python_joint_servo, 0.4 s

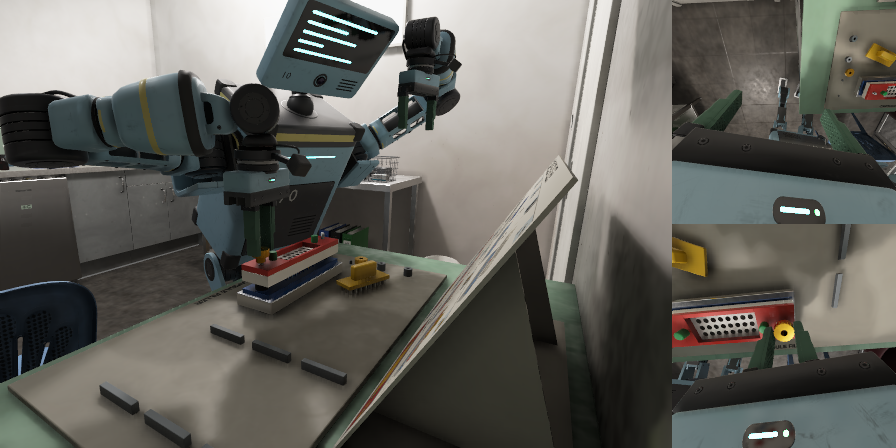R joints 135 68 -94 122 -79 96 -149, 418 -322 115, 0 0 -100, 39 -92 0, 27. L joints 160 41 -87 109 -50 106 -106, 370 177 322, 0 0 -100, 0 -100 0, 110. Torso joints 379. Base. Camera 898 -627 282, -69 68 -23, 70 71 2
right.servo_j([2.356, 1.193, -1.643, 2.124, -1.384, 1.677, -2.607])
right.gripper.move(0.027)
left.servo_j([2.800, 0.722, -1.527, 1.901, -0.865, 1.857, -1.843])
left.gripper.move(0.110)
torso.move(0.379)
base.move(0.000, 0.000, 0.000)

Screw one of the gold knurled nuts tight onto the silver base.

right.servo_j([2.419, 1.193, -1.721, 2.119, -1.375, 1.649, -1.664])
right.gripper.move(0.000)
left.servo_j([2.802, 0.719, -1.526, 1.895, -0.865, 1.860, -1.844])
torso.move(0.378)
